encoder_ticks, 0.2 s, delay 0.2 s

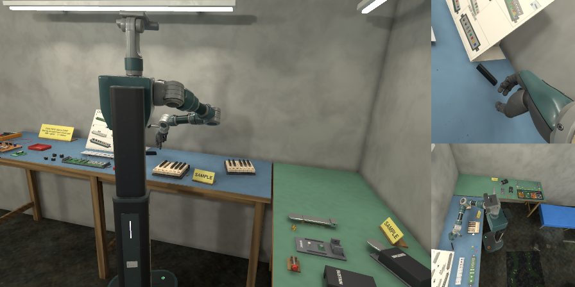R joints 60 41 -87 103 32 -55 58, 545 -59 80, 0 0 -100, 95 31 0, 21, tips 15 29 124, 24 64 125, 7 64 125, -10 40 66, -22 40 59. Torso joints 830. Base. Camera -1089 -217 590, 95 -13 -28, -12 -99 5
2726,2519,1062,3220,2416,1417,2713,21,15,29,124,24,64,125,7,64,125,-10,40,66,-22,40,59,830,0,0,2048

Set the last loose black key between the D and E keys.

2723,2403,1099,3085,2381,1341,2798,21,15,28,125,24,64,125,7,64,125,-10,40,65,-22,40,60,830,0,0,2048
